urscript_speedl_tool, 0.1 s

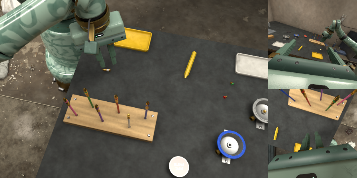R -65 517 305, 12 98 -17, -96 7 -29, 18. L 151 386 624, -19 10 -98, -98 -6 18, 110. Camera 627, 0 92 40, 100 0 0

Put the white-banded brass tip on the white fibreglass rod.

speedl(in_tool([-0.072, 0.012, 0.053, 0.28, -0.17, -1.88]), a=5) # right
rq_move(213) # right
speedl(in_tool([0.000, 0.000, 0.001, 0.00, 0.00, 0.00]), a=5) # left
rq_move(0) # left
